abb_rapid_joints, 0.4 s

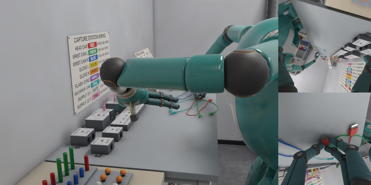R joints 56 93 -108 57 -4 72 -30, 296 -602 819, 15 57 -80, -84 50 20, 4, tips 0 -9 144, 12 18 147, -12 6 146. L joints 50 85 -40 92 -43 82 24, 411 301 1000, -13 -73 -67, 96 6 -26, 126, tips 0 101 126, 12 -102 129, -12 -102 128. Torso joints 476. Base. Camera 209 1140 1275, 24 -94 -24, -97 -24 -3
T_ROB_R: MoveAbsJ [56.3,93.4,-108.3,56.8,-3.9,71.9,-30.0], vmax, fine, tool0;
T_ROB_R: g_MoveTo 3.9;
T_ROB_R: Set_thumb [0.0,-9.2,144.3];
T_ROB_R: Set_index [11.5,17.7,146.8];
T_ROB_R: Set_middle [-11.5,6.0,146.0];
T_ROB_L: MoveAbsJ [49.7,84.5,-40.0,91.5,-42.8,82.0,23.8], vmax, fine, tool0;
T_ROB_L: g_MoveTo 126.1;
T_ROB_L: Set_thumb [0.0,101.5,125.7];
T_ROB_L: Set_index [11.5,-102.1,128.7];
T_ROB_L: Set_middle [-11.5,-102.4,128.4];
Set_torso [476.5];
Set_base [0.0,0.0,0.0];

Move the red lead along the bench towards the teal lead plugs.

T_ROB_R: MoveAbsJ [60.3,98.0,-107.4,63.5,-8.3,69.8,-26.0], vmax, fine, tool0;
T_ROB_R: g_MoveTo 0.0;
T_ROB_R: Set_thumb [0.0,-5.3,143.3];
T_ROB_R: Set_index [11.5,6.5,144.1];
T_ROB_R: Set_middle [-11.5,2.8,144.9];
T_ROB_L: MoveAbsJ [49.8,84.5,-40.0,91.5,-42.9,82.1,23.9], vmax, fine, tool0;
T_ROB_L: Set_thumb [0.0,102.6,125.3];
T_ROB_L: Set_index [11.5,-101.9,128.6];
T_ROB_L: Set_middle [-11.5,-102.0,128.4];
